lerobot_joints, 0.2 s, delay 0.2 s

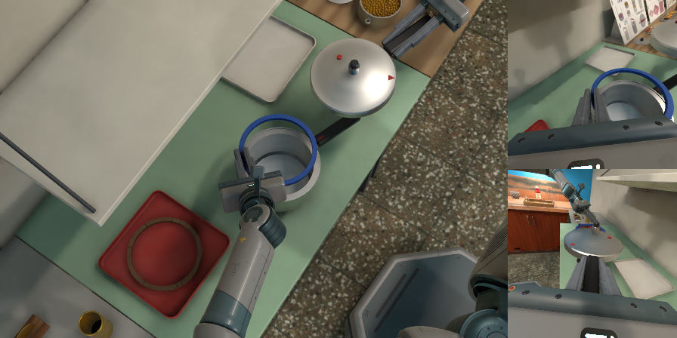R joints 16 56 -2 115 -66 69 -47, 529 -267 1031, 25 89 -37, 96 -27 0, 28. L joints 96 53 -113 124 27 -32 -112, 654 131 979, 64 -54 -55, -64 -76 0, 8. Torso joints 697. Base. Camera 263 538 2251, 25 -29 -92, -79 -61 -3
{"right_j1.pos": 16.1, "right_j2.pos": 56.1, "right_j3.pos": -1.8, "right_j4.pos": 114.6, "right_j5.pos": -65.6, "right_j6.pos": 69.0, "right_j7.pos": -47.4, "right_grip.pos": 22, "left_j1.pos": 95.6, "left_j2.pos": 52.9, "left_j3.pos": -113.1, "left_j4.pos": 123.8, "left_j5.pos": 27.3, "left_j6.pos": -32.4, "left_j7.pos": -111.6, "left_grip.pos": 6, "t1.pos": 697.3, "forward.pos": 0.0, "left.pos": 0.0, "turn_left.pos": 0.0}

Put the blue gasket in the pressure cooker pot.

{"right_j1.pos": 15.7, "right_j2.pos": 55.7, "right_j3.pos": -1.4, "right_j4.pos": 114.4, "right_j5.pos": -65.1, "right_j6.pos": 68.8, "right_j7.pos": -48.0, "right_grip.pos": 1, "left_j1.pos": 94.5, "left_j2.pos": 56.1, "left_j3.pos": -113.6, "left_j4.pos": 126.0, "left_j5.pos": 25.6, "left_j6.pos": -31.7, "left_j7.pos": -112.0, "left_grip.pos": 0, "t1.pos": 697.5, "forward.pos": 0.0, "left.pos": 0.0, "turn_left.pos": 0.0}
